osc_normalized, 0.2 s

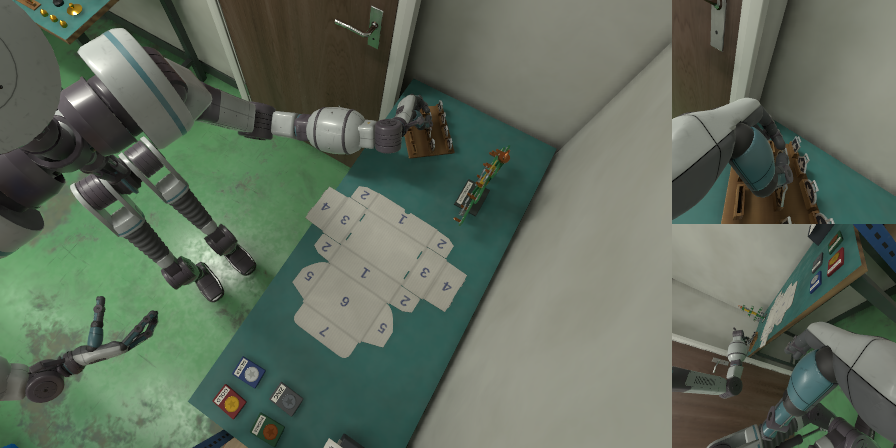R 236 -210 85, -56 83 -3, 81 53 -26, 119, tips 21 -14 152, 30 130 154, 6 130 155. L 351 903 68, 38 69 -61, 86 -50 -3, 0, tips 24 -43 133, 27 -72 135, 9 -55 80. Base. Camera 739 139 1183, -26 22 -94, 67 75 0

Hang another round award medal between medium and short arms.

[0.000, 0.000, 0.000, 0.000, 0.000, 0.000, -1.00, 0.000, 0.000, 0.000, 0.000, 0.000, 0.000, 0.000, 0.000, 0.000, 0.130, 0.018, 0.152, 0.043, -0.002, -0.064, 1.00, 0.000, 0.000, 0.000, 0.000, 0.000, 0.000, 0.000, 0.000, 0.000, 0.000, 0.000, 0.000]
